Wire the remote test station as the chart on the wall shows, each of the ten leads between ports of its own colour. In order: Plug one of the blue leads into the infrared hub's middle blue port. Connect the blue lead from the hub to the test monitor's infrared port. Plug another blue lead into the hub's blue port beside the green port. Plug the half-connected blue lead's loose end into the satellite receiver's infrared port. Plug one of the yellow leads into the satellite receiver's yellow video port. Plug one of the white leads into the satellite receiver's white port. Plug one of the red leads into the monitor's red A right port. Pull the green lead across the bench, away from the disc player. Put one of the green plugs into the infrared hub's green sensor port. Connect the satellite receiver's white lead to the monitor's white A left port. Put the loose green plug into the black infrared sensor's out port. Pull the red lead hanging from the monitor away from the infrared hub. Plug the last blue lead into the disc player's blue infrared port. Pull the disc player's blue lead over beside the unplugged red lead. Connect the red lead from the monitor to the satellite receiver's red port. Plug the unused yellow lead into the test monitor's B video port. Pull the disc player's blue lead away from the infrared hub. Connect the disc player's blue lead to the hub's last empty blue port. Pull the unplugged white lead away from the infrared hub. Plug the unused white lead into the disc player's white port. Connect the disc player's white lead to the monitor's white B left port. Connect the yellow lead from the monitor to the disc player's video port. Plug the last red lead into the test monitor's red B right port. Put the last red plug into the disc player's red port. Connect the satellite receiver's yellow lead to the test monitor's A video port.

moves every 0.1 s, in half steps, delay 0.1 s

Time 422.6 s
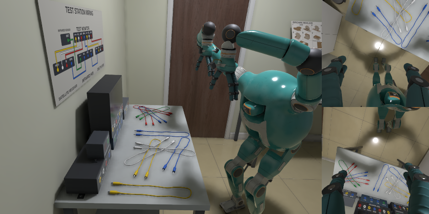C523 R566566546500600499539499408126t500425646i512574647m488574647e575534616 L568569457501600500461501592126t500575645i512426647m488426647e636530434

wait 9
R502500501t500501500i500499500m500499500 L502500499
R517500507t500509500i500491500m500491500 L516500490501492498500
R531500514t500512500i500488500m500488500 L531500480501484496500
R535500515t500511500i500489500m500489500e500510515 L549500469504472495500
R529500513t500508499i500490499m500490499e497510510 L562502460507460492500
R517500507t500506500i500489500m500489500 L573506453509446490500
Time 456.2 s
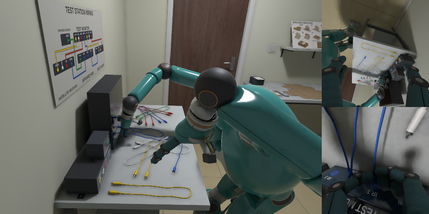C523 R452647495477592533502534406003t500488630i512507630m488510632e507565531 L517582357489591541403500475126t500575645i512426647m488426647e585567316

R477498499
R477498499
R479496500
hold
R496498499
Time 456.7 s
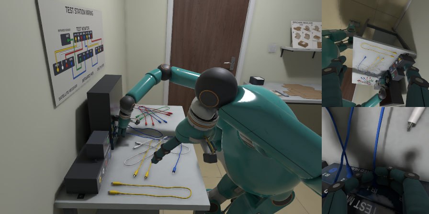C523 R449647495478592533502534406003t500488630i512507630m488510632e507567529 L517581357489591541403500475126t500575645i512426647m488426647e586567316

R504498499
hold
R504500499
hold
hold
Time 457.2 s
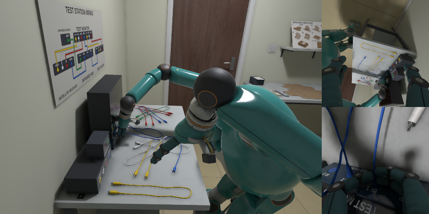C523 R450647495477592533502534406003t500487631i512507630m488509632e507566530 L517582357489591541403500475126t500575645i512426647m488426647e585567316

hold
hold
Rt500512491i500493495m500490493
Rt500502496i500503498m500500497
Rt500495499i500510500m500507499
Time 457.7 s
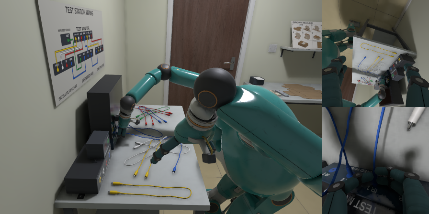C523 R450647495477592533502534406003t500487631i512507630m488510632e507567530 L517582357489591541403500475126t500575645i512426647m488426647e585567316

Rt500493499i500511500m500508499
Rt500493500i500509501m500508500
Rt500495500i500504500m500504500
Rt500497500i500501500
R502496499
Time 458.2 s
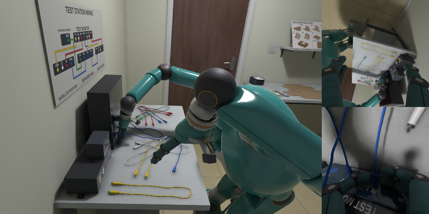C523 R450647495477592533502534406020t500480629i512518630m488518630e507566530 L517582357489591541403500475126t500575645i512426647m488426647e585567316

R510484495t500499501
R520472489
R539464481500494500500e512468510
R559460470496488499500e515460513
R576466448492478498500t500499500e515464513
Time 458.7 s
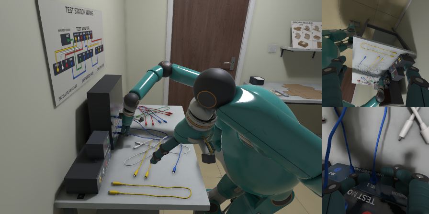C523 R456642491476592531506533406020t500480630i512518630m488518630e508563531 L517582357489591541403500475126t500575645i512426647m488426647e585567316

R580478428488468498500t500501500e512474510
R581490420485458495500e507484504
R581498418482452490500e505492506
R580498415481448488500t500501500
R580500414481446488500
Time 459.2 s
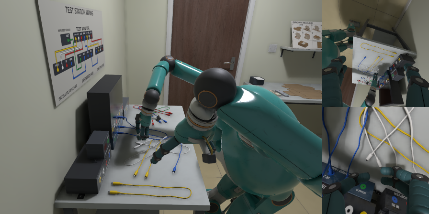C523 R479637470473596508541519411020t500481630i512518630m488518630e511556534 L517582357489591541403500475126t500575645i512426647m488426647e585567316

R580500415481444486500
R580500415484444483500
R580502415487446481500e486516464
R578504415487448481500e485518454
R572510419491454483500e483520451
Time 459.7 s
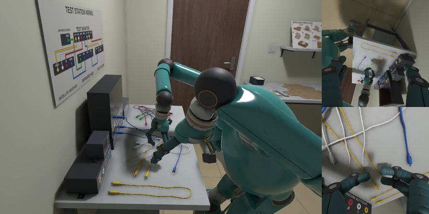C523 R501637446490598484582499443019t500481630i512518630m488518630e509559529 L517582357489591541403500475126t500575645i512426647m488426647e585567316

R566516426494462486500
R557520436495472490500
R546530451497480491500
R531532467498486493500
R517530480
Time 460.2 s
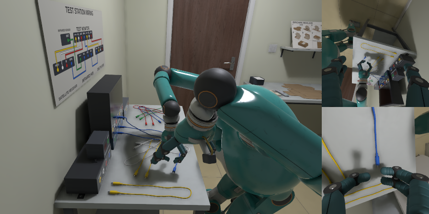C523 R518643428507597478594487470019t500481630i512518630m488518630e505566514 L517582357489591541403500475126t500575645i512426647m488426647e586567316

R507518492498498499500
R502506499
hold
hold
R504508514
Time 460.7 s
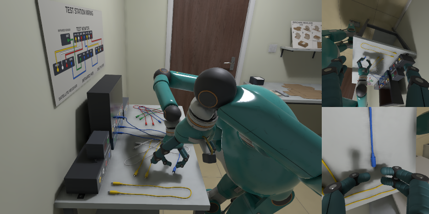C523 R519646427508597478595486472019t500481630i512518630m488518630e504570511 L517582357489591541403500475126t500575645i512426647m488426647e586567316

R509520526
R509532526498500501500e499510518
R507540519e497514516
R503534509
R499524502
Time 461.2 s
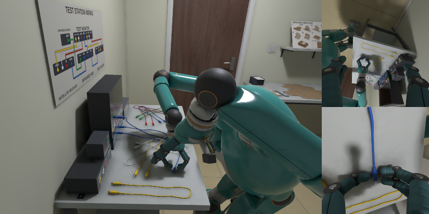C523 R521654432507597476595486472019t500481630i512518630m488518630e504572515 L517582357489591541403500475126t500575645i512426647m488426647e585567316

R500514500
R502508501
hold
Rt500498502
Rt500501502i500496500m500496500
Rt500503502m500495500
Ri500496500
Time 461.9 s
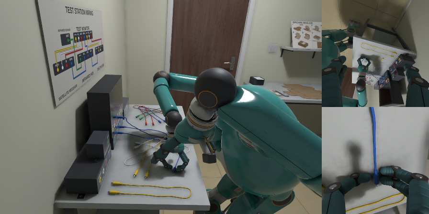C523 R521655432506597476595487472016t500483628i512517630m488516630e503574515 L517582357489591541403500475126t500575645i512426647m488426647e585567316

Ri500496500m500495500
Rt500502501i500496500m500495500
Ri500496500m500495500
Rt500502501i500496501m500500501
Rt500497501i500496501m500501500
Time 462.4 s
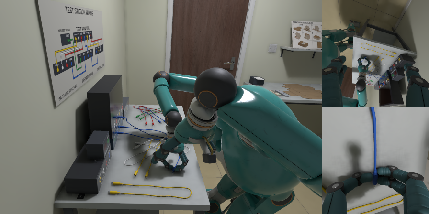C523 R521655432507597476595487472007t500487628i512511630m488510631e503574515 L517582357489591541403500475126t500575645i512426647m488426647e585567316

Ri500499501
Rt500503499i500498499m500495498
Rt500509496i500496497m500491496
Rt500512494i500493496m500489494
R500504500i500492496
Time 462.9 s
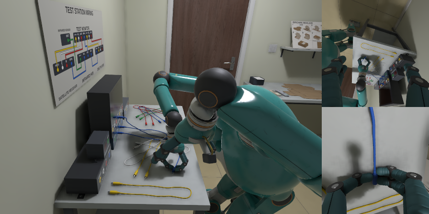C523 R521655432507597476595486472005t500487628i512509629m488510630e503574515 L517582357489591541403500475126t500575645i512426647m488426647e585567316

R502494501t500511494m500489494
R502484501i500492496
R498472499t500510494i500493497m500490495
R498466499t500508496i500495498m500491496
R500476500
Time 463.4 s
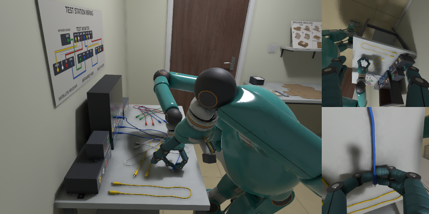C523 R521651432507597477595486472004t500487629i512508629m488510630e504572515 L517582357489591541403500475126t500575645i512426647m488426647e585567316

Rt500509495
Ri500494497
hold
R498496499500502500500
R491482502500508500500
R480464504500514500500
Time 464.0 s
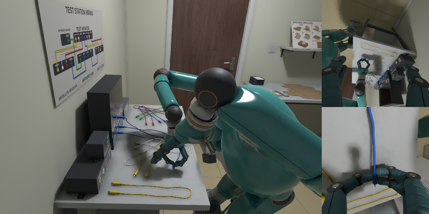C523 R521649432507597477595486472004t500487629i512508630m488510631e504570516 L517582357489591541403500475126t500575645i512426647m488426647e585567316

R460454509499524502500e509466519
R439454515501538502500e510464524
R420466524501550502500e510474528
R403482531503562503500e508480528
R392494534503572503500e506486514
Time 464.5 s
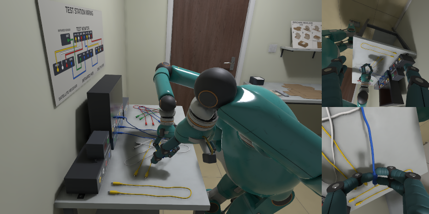C523 R507638435499597476583488445004t500487629i512508630m488510631e506563522 L517582357489591541403500475126t500575645i512426647m488426647e585567316

R388502531503574503500
R391516523505572504500t500510495m500490495
R396522512505566504500
R405526503503554503500t500511493i500492496m500489494e491516460
R416528500501542502500t500512492i500491495m500488493
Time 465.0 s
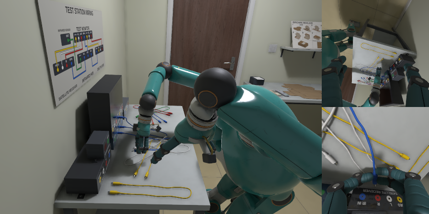C523 R477640443484598486530492405004t500488629i512508630m488510631e506563520 L517582357489591541403500475126t500575645i512426647m488426647e586567316

R429528499501530502500t500513492m500487493
R441526501502518501500i500491495
R454518499502508501500t500510494i500494497m500490495
R467510498
R484504499499500502500
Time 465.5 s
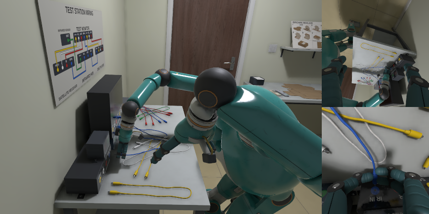C523 R458647443481598493505493400004t500488630i512508630m488510632e504571511 L517582357489591541403500475126t500575645i512426647m488426647e585567316

hold
hold
hold
R498500499t500511493i500493496m500489494
R498500501499500502500t500512493i500492496
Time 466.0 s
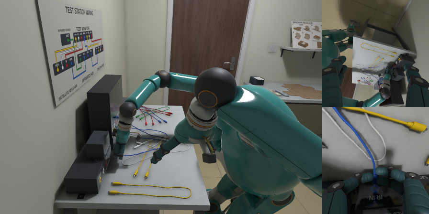C523 R456647443480598492505493400004t500488630i512508630m488510632e504572510 L517582357489591541403500475126t500575645i512426647m488426647e585567316

R496500501m500488494
R494500500i500492495
R494500498t500512492m500488493
R494500500i500491495
R492500500
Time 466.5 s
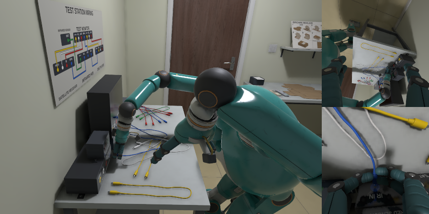C523 R455647443479598492505493400004t500488630i512508630m488509632e504572510 L517582357489591541403500475126t500575645i512426647m488426647e585567316

R490500499
R487500500
R484498499
R479498500t500514491i500490494m500487492
R479498500t500515490i500489494m500486492
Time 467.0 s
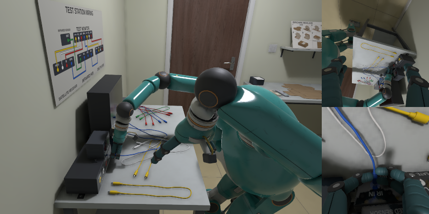C523 R452647443480598492505493400004t500488630i512508630m488509632e503573509 L517582357489591541403500475126t500575645i512426647m488426647e585567316

R479496502t500517489i500488493m500485491
Rt500517488
R494498500m500484490
R504500499e500490500
R504500499
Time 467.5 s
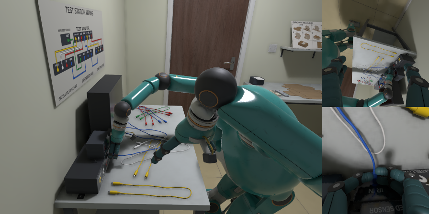C523 R450647443480598492504493400003t500488630i512507630m488509632e503574508 L517582357489591541403500475126t500575645i512426647m488426647e585567316

Rt500516489i500489493m500485491
hold
Rt500517488i500488493m500484490
hold
hold
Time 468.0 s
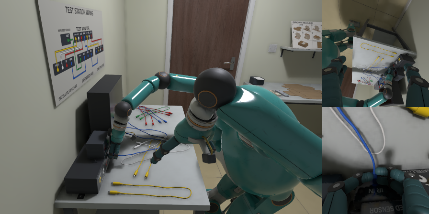C523 R450647443479597492504493400003t500488630i512507630m488509632e503573508 L517582357489591541403500475126t500575645i512426647m488426647e585567316

Rt500512492i500493495m500490493
Rt500502497i500503499m500500497
Rt500495499i500510500m500507498
Rt500493500i500510501m500509499
Rt500493500i500509501
Rt500496500i500504501m500504501
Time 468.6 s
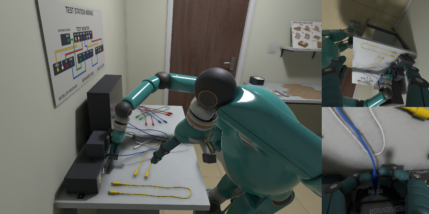C523 R451647443479598492505493400016t500483630i512516630m488516630e504573508 L517582357489591541403500475126t500575645i512426647m488426647e585567316

Rt500499500i500501500m500501500
R501498502t500501500
R510484503
R519468499
R533458489500502500500
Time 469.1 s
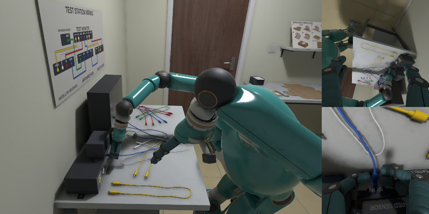C523 R452645443479598492504493400019t500481629i512518631m488518630e504572509 L517582357489591541403500475126t500575645i512426647m488426647e585567316

R542458471498504499500
R526470435496506499500
R507486400495506496500e507506408
R499498385495508496500e514518385
R496506388494508500500
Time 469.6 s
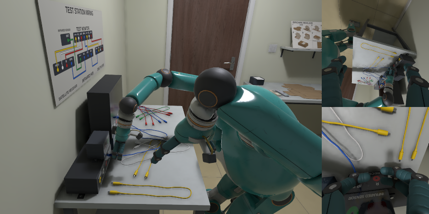C523 R458637426481598490500490401019t500481629i512518631m488518630e505568500 L517582357489591541403500475126t500575645i512426647m488426647e585567316

R499520408494506500500
R498532430496506501500
R497538455
R499536477
R498522493
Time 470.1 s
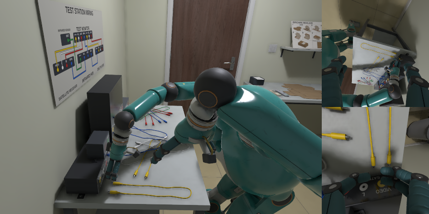C523 R458645407481597488494487401019t500481629i512518631m488518630e511578475 L517582357489591541403500475126t500575645i512426647m488426647e585567316

hold
hold
hold
R513510500499500502500
R525522501
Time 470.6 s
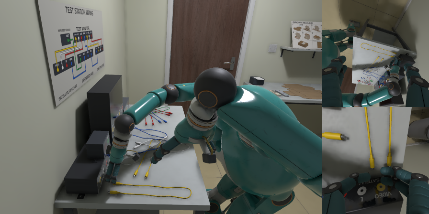C523 R458646406480597488494486401019t500481629i512518631m488518630e512580474 L517582357489591541403500475126t500575645i512426647m488426647e585567316

R522534503499500502500e493498517
R516540503
R508534500
R502524499
R500512500
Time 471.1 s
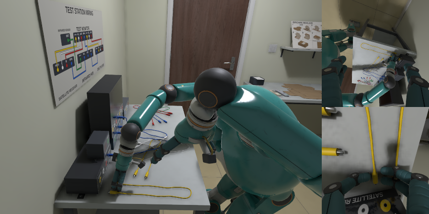C523 R463655406479597487495486401019t500482629i512518631m488518630e510581478 L517582357489591541403500475126t500575645i512426647m488426647e585567316

hold
R501508498500500500500t500499502
Rt500498502
Rt500502502i500496500m500496500
Rt500503501i500495500m500495500
hold
Rt500503501i500495500m500495500
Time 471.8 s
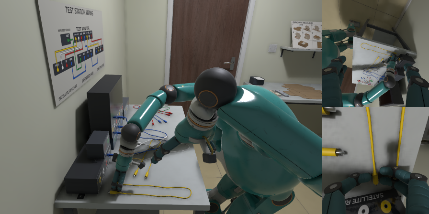C523 R463655406478597488495486401014t500484628i512515630m488515630e510582477 L517582357489591541403500475126t500575645i512426647m488426647e585567316

Rm500495500
Rt500502501i500496500m500495500
Rt500497501i500496501m500501500
Rt500497501i500496501m500501500
Ri500496501
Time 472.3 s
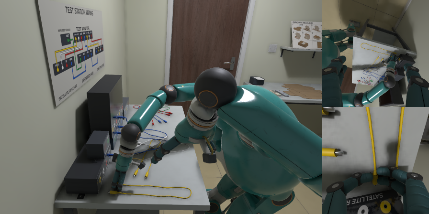C523 R463655406478597487495486401007t500486628i512510630m488511631e510582477 L517582357489591541403500475126t500575645i512426647m488426647e585567316

Ri500496501
Rt500500501i500501501m500499500
Rt500505499i500498499m500496498
Rt500509496i500495497m500492496
Rt500512494i500491495m500490494
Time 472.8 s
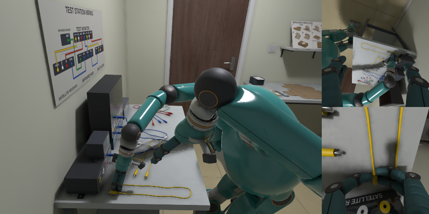C523 R463655406478597487495486401006t500486628i512508630m488511631e510582477 L517582357489591541403500475126t500575645i512426647m488426647e585567316

R501504502
R501496502t500511494i500491496m500490495
R500484500i500491496
R498470499t500510494i500492496
R500466500t500508496i500493497m500491496
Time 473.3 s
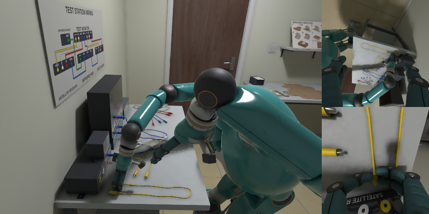C523 R463654406478597488495486401004t500487629i512507630m488510631e510581478 L517582357489591541403500475126t500575645i512426647m488426647e585567316

R500478500
R500492500
Rt500509495
R500500500
R500498500
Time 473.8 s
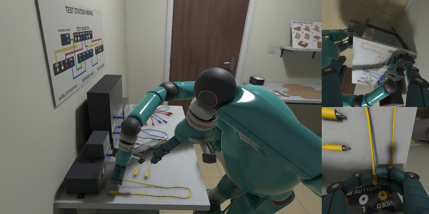C523 R463649406478597487495486401004t500487629i512507630m488510631e510578478 L517582357489591541403500475126t500575645i512426647m488426647e585567316

R502486501492498500500
R503474497481496501500
R504478487473496500500
R503490478467494498500e484502545
R486506485471494498500
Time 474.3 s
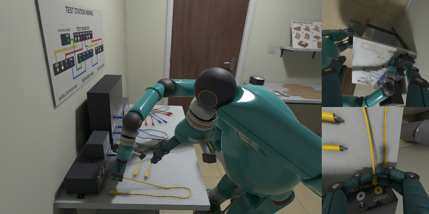C523 R463645404479594472497471404004t500487629i512507630m488510631e507576486 L517582357489591541403500475126t500575645i512426647m488426647e585567316

R470518497482496499500t500510495i500492496m500491495
R466514500i500493496
R473506498
R485502500i500492496
R496502501
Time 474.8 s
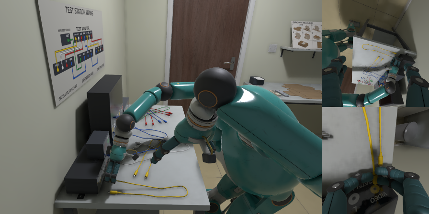C523 R456647402480590461499460408004t500487630i512507630m488510631e506582489 L517582357489591541403500475126t500575645i512426647m488426647e585567316

hold
hold
R498500501t500511493i500491495m500490494
R493500502498500499500m500489494
R491500502t500512493
R491500502
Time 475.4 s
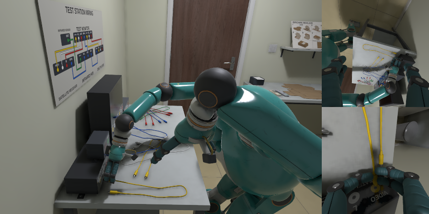C523 R456647403480590460499459409004t500487630i512507631m488510631e506583489 L517582357489591541403500475126t500575645i512426647m488426647e585567316

R494500500
R492500500i500490494
R492500500
R489500501
R487500500
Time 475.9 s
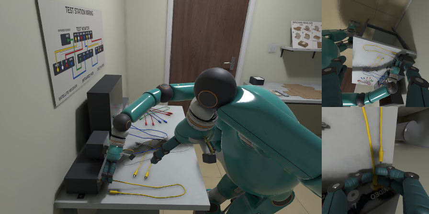C523 R453647403481590460499459409003t500487630i512507631m488510631e506584487 L517582357489591541403500475126t500575645i512426647m488426647e585567316

R485500500t500513492m500488493
R483498501t500514490i500488493m500487492
R480498502t500516489i500487492m500486492
R479498502
R480496502m500486492
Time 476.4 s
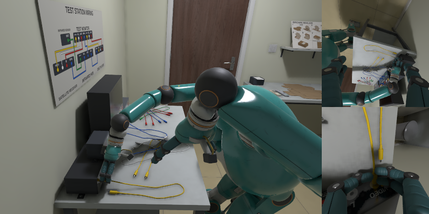C523 R452647403481590460499459409003t500487630i512507631m488509631e507585485 L517581357489591541403500475126t500575645i512426647m488426647e585567316

R489496503t500517488i500487492
R501500502
R504500501
Rt500516489i500488493
Rt500513492i500491495m500489494
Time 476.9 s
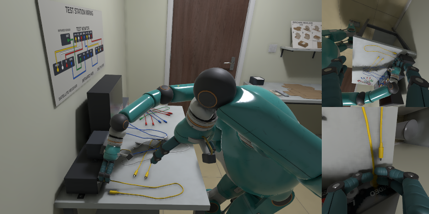C523 R451647403480590460499459409003t500487630i512506630m488509632e507585486 L517582357489591541403500475126t500575645i512426647m488426647e585567316

Rt500514491i500489494m500488493
Rt500515490i500489493m500487492
Rt500510493i500494495m500492494
Rt500501497i500504498m500501497
Rt500495499i500510500m500507499
Rt500493500i500511500m500508499
Rt500493501i500509501m500508501
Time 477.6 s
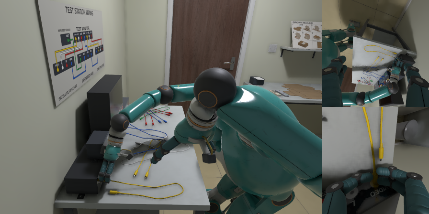C523 R451647403481590460499459409010t500485629i512512630m488513630e507585486 L517582357489591541403500475126t500575645i512426647m488426647e585567316

Rt500497500i500504500m500504500
Ri500501500m500501500
R501496502t500501500
R508484507
R519472514
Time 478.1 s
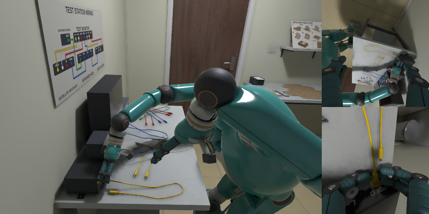C523 R452646403480590460499459409020t500481629i512518630m488518630e507585486 L517582357489591541403500475126t500575645i512426647m488426647e585567316

R535464529502494501500e488454553
R547462545504488499500
R542470575509476498500
R531484603513466500500
R525492618515458500500e498486602
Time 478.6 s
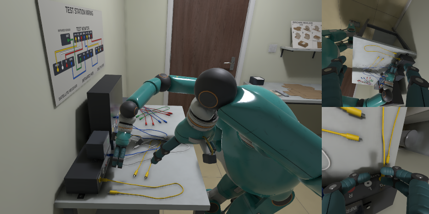C523 R461638417485591462512464408019t500481629i512518630m488518630e504574503 L517582357489591541403500475126t500575645i512426647m488426647e585567316

R524498620516452503500e505488595
R524500620518450503500e512488591
R525502618517452505500e517492589
R524506614513454504500e522492586
R523514605511460503500e524498578
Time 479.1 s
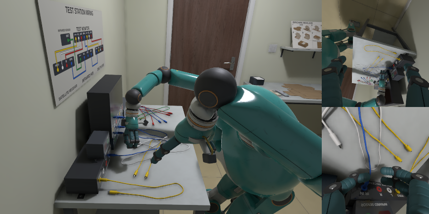C523 R468637450494596471553479418019t500481629i512518630m488518630e506571530 L517582357489591541403500475126t500575645i512426647m488426647e585567316

R519520589509470505500
R514530571507478504500
R509536547506488502500
R505534525502494501500
R503522511
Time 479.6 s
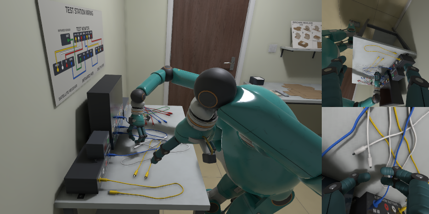C523 R473645470496597477570486430019t500481629i512518630m488518630e512574547 L517582357489591541403500475126t500575645i512426647m488426647e586567316

hold
hold
hold
R504512507499502502500
R508524515499504502500
R508534515498504501500
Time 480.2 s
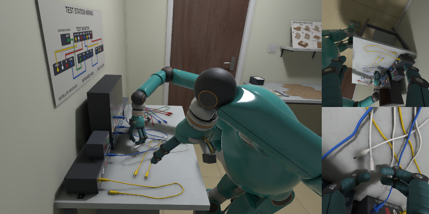C523 R473647471496597476570486430019t500481629i512518630m488518630e512574548 L517582357489591541403500475126t500575645i512426647m488426647e586567316

R505536510498504501500
R503534505
R500524500e497506497
R500512500
R502508499500500500500
